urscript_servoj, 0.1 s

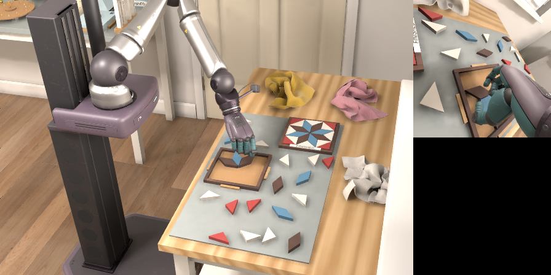R joints -70 66 -58 120 68 15 20, 469 53 36, 0 0 -100, 68 -73 0, 22, tips 16 21 107, 17 72 107, 6 43 74, -10 40 66, -21 39 59. Torso joints 685. Base. Camera 891 -1338 1123, -30 76 -57, 94 32 -7
servoj([-1.2224, 1.1586, -1.0145, 2.0920, 1.1800, 0.2689, 0.3424])
rq_move(197)
set_thumb([0.016, 0.021, 0.107])
set_index([0.017, 0.072, 0.107])
set_middle([0.006, 0.043, 0.074])
set_ring([-0.010, 0.040, 0.066])
set_little([-0.021, 0.039, 0.059])
set_torso([0.685])
set_base([0.000, 0.000, 0.0000])

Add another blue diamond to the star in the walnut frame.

servoj([-1.4480, 1.2567, -1.1452, 2.1123, 1.1169, 0.4534, 0.5729])
set_thumb([0.017, 0.021, 0.107])
set_index([0.016, 0.072, 0.107])
set_little([-0.022, 0.040, 0.059])
